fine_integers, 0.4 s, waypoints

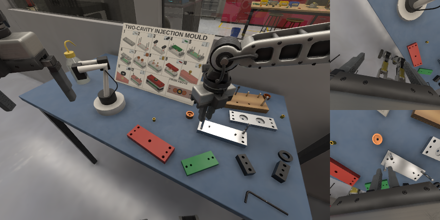R 404 -160 927, -1 0 -100, 25 -97 0, 18. L 350 250 1072, 0 0 -100, 20 -98 0, 110. Base. Camera 121 -5 1254, 70 -5 -71, -6 -100 0
40365,-15979,92668,31162,3970,-111,1829,34966,24994,107154,-31247,-3088,20,11000,0,0,0

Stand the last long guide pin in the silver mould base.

42028,-20648,96885,31157,3975,-118,1829,34964,24998,107141,-31247,-3089,16,11000,-14,0,-1
